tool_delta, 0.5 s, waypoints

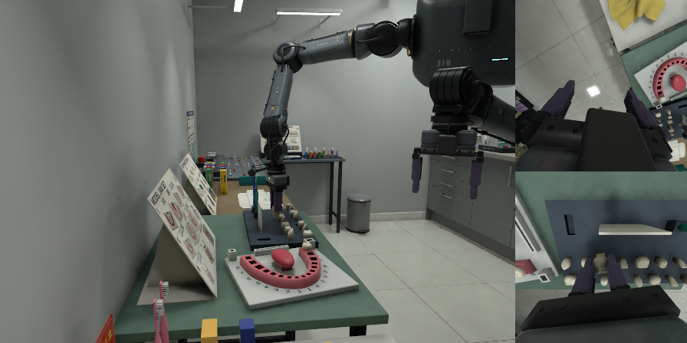R 65 352 1200, 1 100 0, -29 1 96, 26. L 385 168 695, 0 100 0, -86 0 51, 94. Base. Camera 467, 0 18 98, 100 1 0

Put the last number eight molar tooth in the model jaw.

R548397503500500566474
